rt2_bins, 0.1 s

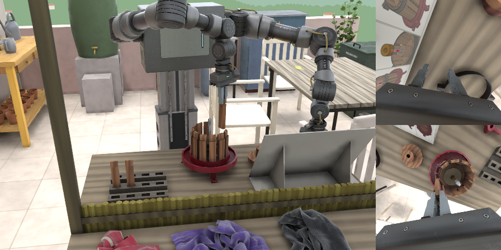R 336 106 291, 0 0 -100, 47 -88 0, 8. L 455 480 50, 0 0 -100, -99 -12 0, 48. Base. Camera 1662 -349 802, -89 21 -41, 23 97 -2

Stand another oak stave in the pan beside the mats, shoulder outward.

0 128 128 112 128 128 123 255 128 128 128 128 128 128 143 128 128 128
